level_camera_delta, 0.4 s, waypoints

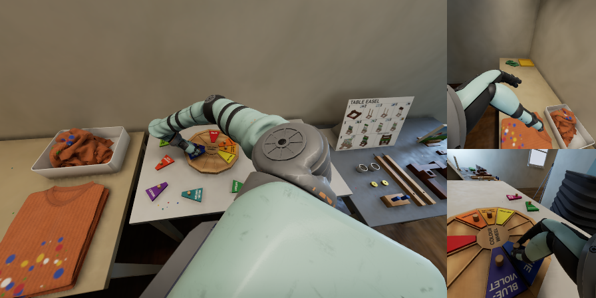R -101 586 451, 41 82 39, 66 3 -75, 3, tips 13 27 104, 13 49 105, 6 37 56. L -502 73 -10, -17 61 77, 96 -5 26, 81, tips 13 10 103, 18 -89 104, 3 -89 105. Base. Head -54 50. Camera 632, 3 78 62, 100 -4 0

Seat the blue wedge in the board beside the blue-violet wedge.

R501506500505499489497t501506498i501494498m500500500 L499500500 B500500500 E501500
